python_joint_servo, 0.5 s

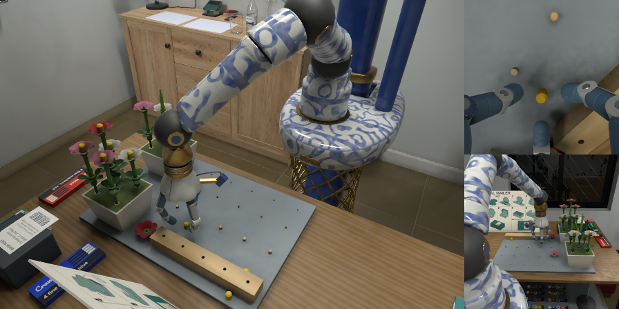R joints -10 54 -37 88 39 51 -49, 566 -133 824, -1 0 -100, 99 13 -1, 43, tips 0 -29 147, 26 15 146, -25 15 147. Torso joints 523. Base. Camera 968 263 1426, -67 -44 -60, -54 84 -1
arm.servo_j([-0.172, 0.946, -0.653, 1.541, 0.678, 0.898, -0.850])
arm.gripper.move(0.043)
arm.move_thumb(0.000, -0.029, 0.147)
arm.move_index(0.026, 0.015, 0.146)
arm.move_middle(-0.025, 0.015, 0.147)
torso.move(0.523)
base.move(0.000, 0.000, 0.000)

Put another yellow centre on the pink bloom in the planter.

arm.servo_j([-0.161, 0.968, -0.635, 1.542, 0.689, 0.871, -0.858])
arm.gripper.move(0.025)
arm.move_thumb(0.000, -0.019, 0.147)
arm.move_index(0.019, 0.011, 0.146)
arm.move_middle(-0.016, 0.009, 0.147)
